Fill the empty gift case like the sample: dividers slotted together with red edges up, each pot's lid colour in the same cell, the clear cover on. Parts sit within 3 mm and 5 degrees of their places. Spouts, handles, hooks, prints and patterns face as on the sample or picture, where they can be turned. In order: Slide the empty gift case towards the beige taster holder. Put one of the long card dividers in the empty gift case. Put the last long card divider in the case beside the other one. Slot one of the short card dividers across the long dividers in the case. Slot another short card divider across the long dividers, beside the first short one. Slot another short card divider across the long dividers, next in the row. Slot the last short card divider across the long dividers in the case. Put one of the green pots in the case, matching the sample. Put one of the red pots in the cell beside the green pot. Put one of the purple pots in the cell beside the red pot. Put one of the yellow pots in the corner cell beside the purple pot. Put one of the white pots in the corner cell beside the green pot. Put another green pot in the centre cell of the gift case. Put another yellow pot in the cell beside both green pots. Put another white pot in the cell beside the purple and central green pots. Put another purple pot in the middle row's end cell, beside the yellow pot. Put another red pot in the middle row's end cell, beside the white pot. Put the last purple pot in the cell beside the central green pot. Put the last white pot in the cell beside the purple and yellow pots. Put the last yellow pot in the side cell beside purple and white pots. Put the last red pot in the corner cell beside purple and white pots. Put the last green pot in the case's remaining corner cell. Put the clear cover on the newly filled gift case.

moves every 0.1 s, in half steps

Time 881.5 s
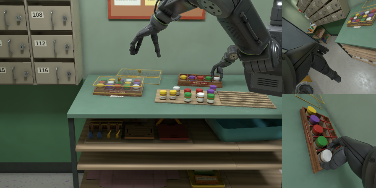C520 R613633695500600500447500585047t512509604i520569605m505569605r492534554l482533548e679550639 L500559524500600500586500450080t513510603i518411604m503410605r489410602l476412586e544504440

Rl500500501
Rl501500501
Rl501500502
hold
R500492498
R500482498
R500464498
R502440498
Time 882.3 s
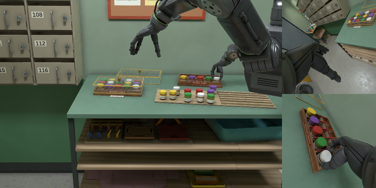C520 R613631695501600500447500585047t512509604i520569605m505569605r492534555l482533550e679549639 L500559524500600500586500450080t513510603i518411604m503410605r489410602l476412586e544504440

R500424498e523484486
R501422496
R501436496
R503458496
R500476498
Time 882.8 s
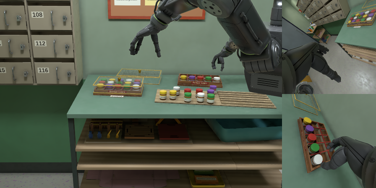C520 R613617695500600500447500585047t512509604i520569605m505569605r492534555l482533550e684546636 L501559524500600500586500450080t513510603i518411604m503410605r489410602l476412586e544504440

hold
hold
hold
hold
R496500489498494498500
R479506468497480495500
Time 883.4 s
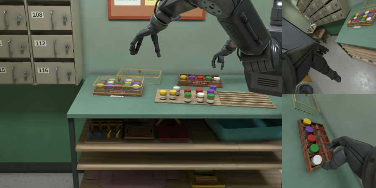C520 R613616695501600500447501585047t512509604i520569605m505569605r492534555l482533550e684546636 L501559524500600500586500450080t513510603i518411604m503410605r489410602l476412586e544504440

R457514433494460491500
R435520397490436488500
R422520360486414485500
R415518330486394487500
R417510306487378492500
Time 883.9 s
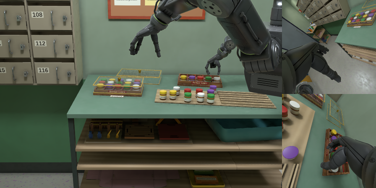C520 R600620672511599496414512549047t512509604i520569605m505569605r492534555l482533550e681547638 L500559524500600500586500450080t513510603i518411604m503410605r489410602l476412586e544504440

R428500294490368500500
R442488294492368509500
R458480305493376515500
R474478329493390519500
R486478361493410519500
